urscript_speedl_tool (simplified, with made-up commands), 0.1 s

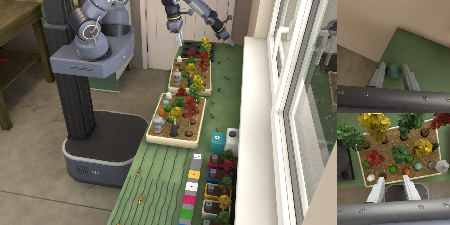R 62 712 1548, 24 97 -4, -19 1 -98, 37. L 399 892 1928, 63 77 10, 15 0 -99, 34. Base. Camera 917, 0 60 80, 100 -1 0

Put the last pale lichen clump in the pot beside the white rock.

right: speedl(in_tool([0.007, 0.017, -0.012, 0.00, 0.00, 0.00]), a=5)
right: rq_move(169)
left: speedl(in_tool([0.000, 0.000, 0.000, 0.00, 0.00, 0.00]), a=5)
left: rq_move(180)
set_base([0.000, 0.000, 0.00])
